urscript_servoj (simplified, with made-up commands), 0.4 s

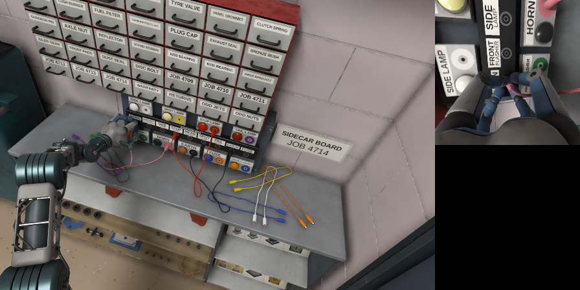R joints -45 15 58 77 40 -24 -108, 847 278 839, 97 -11 -20, -7 71 -71, 7, tips 0 -10 156, 20 0 157, 0 16 157, -22 0 156. Torso joints 439. Base. Camera 79 -232 1644, 70 12 -70, 30 -94 14
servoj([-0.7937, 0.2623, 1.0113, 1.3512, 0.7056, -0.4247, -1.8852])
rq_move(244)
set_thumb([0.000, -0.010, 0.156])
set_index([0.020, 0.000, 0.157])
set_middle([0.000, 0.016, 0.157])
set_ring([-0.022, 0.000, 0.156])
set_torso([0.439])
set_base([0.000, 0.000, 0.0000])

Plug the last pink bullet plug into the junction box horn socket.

servoj([-0.7955, 0.2623, 1.0130, 1.3510, 0.7082, -0.4227, -1.8832])
rq_move(207)
set_thumb([0.000, -0.026, 0.153])
set_index([0.021, 0.000, 0.158])
set_middle([0.000, 0.027, 0.156])
set_ring([-0.020, 0.000, 0.158])
set_base([0.000, 0.000, 0.0004])
